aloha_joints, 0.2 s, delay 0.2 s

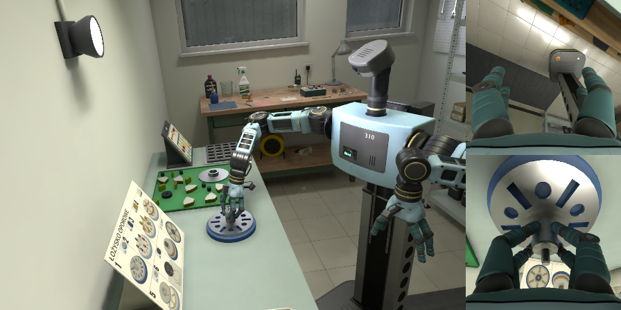R joints 75 65 -87 108 -112 70 140, 512 -282 62, 29 -1 -96, 5 100 1, 13, tips 21 -11 128, 19 18 130, -19 20 131, -19 -15 130. L joints 140 86 -125 135 -77 99 -41, 331 302 207, 0 0 -100, 0 -100 0, 112, tips 19 66 131, 19 -66 131, -19 -66 131, -19 66 131. Torso joints 727. Base. Camera 1033 679 783, -46 -79 -40, -84 53 -8
[2.445, 1.501, -2.177, 2.358, -1.344, 1.719, -0.715, 1.00, 0.019, 0.066, 0.131, 0.019, -0.066, 0.131, -0.019, -0.066, 0.131, -0.019, 0.066, 0.131, 1.311, 1.131, -1.519, 1.891, -1.956, 1.225, 2.446, 0.12, 0.021, -0.011, 0.128, 0.019, 0.018, 0.130, -0.019, 0.020, 0.131, -0.019, -0.015, 0.130, 0.727, 0.000, 0.000, 0.000]

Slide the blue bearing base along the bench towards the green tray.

[2.446, 1.498, -2.176, 2.362, -1.342, 1.719, -0.709, 1.00, 0.019, 0.066, 0.131, 0.019, -0.066, 0.131, -0.019, -0.066, 0.131, -0.019, 0.066, 0.131, 1.307, 1.180, -1.516, 1.910, -1.956, 1.218, 2.421, 0.00, 0.019, 0.006, 0.119, 0.019, -0.018, 0.109, -0.019, -0.018, 0.109, -0.019, 0.019, 0.109, 0.728, 0.000, 0.000, 0.000]
